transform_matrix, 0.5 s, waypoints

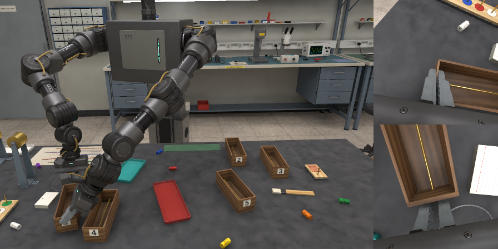R 556 -104 24, 13 5 -99, 53 -85 3, 11. L 728 4 47, 35 -57 -75, -85 -53 0, 3. Base. Camera 1261 596 635, -87 -31 -37, -33 94 -2
right matrix: 0.836 0.532 0.133 0.556 0.531 -0.846 0.047 -0.104 0.137 0.032 -0.990 0.024; gripper: 0.011
left matrix: 0.398 -0.847 0.352 0.728 -0.630 -0.531 -0.567 0.004 0.667 0.004 -0.745 0.047; gripper: 0.003
base: 0.000 0.000 0.000

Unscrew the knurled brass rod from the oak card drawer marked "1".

right matrix: 0.796 0.456 0.398 0.555 0.594 -0.713 -0.371 -0.100 0.115 0.532 -0.839 0.024; gripper: 0.000
left matrix: 0.401 -0.843 0.358 0.729 -0.626 -0.537 -0.565 0.004 0.669 0.002 -0.743 0.046; gripper: 0.000
